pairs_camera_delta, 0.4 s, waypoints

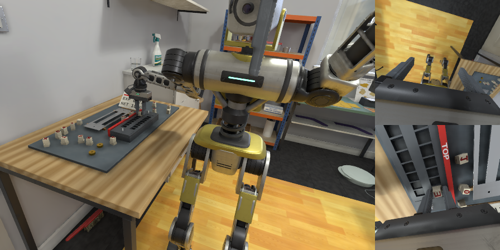R -255 -71 1068, -9 90 44, -94 -21 25, 26. L 134 -55 205, -9 90 43, -95 -22 24, 110. Base. Camera 491, 9 -90 -43

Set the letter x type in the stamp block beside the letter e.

R: position x=-12 y=-19 z=-24 rotation rx=-0.1 ry=+2.0 rz=+1.0 | base forward=+0 left=+0 turn_left=+0.0
